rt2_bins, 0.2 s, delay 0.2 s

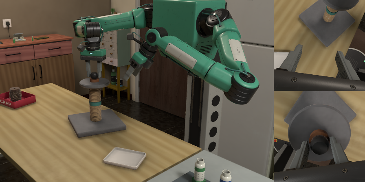R 541 -90 259, -1 0 -100, 62 -78 0, 42. L 480 133 297, 24 -50 -83, -90 -44 1, 67. Base. Camera 1204 1216 659, -54 -78 -32, -82 57 0

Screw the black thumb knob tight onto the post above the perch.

0 128 128 128 128 128 212 157 128 128 128 128 128 128 99 128 128 128
